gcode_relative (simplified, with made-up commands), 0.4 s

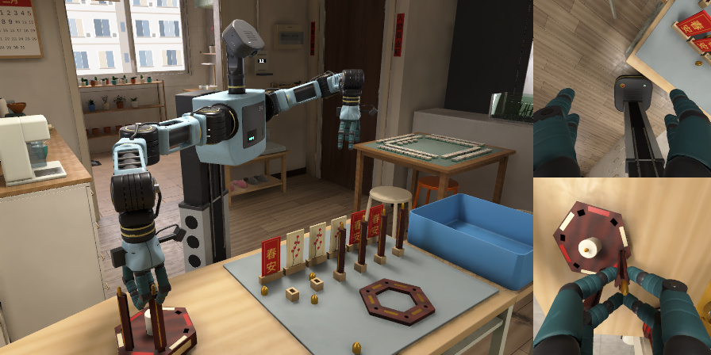R 218 -755 162, 2 -1 -100, 89 -45 2, 7, tips 19 -11 129, 19 12 130, -19 6 127, -19 -4 127. L 430 130 291, 0 0 -100, 0 -100 0, 112, tips 19 66 131, 19 -66 131, -19 -66 131, -19 66 131. Base. Camera 677 -1262 620, -36 88 -32, 93 37 -1

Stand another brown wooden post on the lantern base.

T1 G91 G1 X0.3 Y-0.1 Z-5.0 A0.0 B0.0 C0.0 S0.0
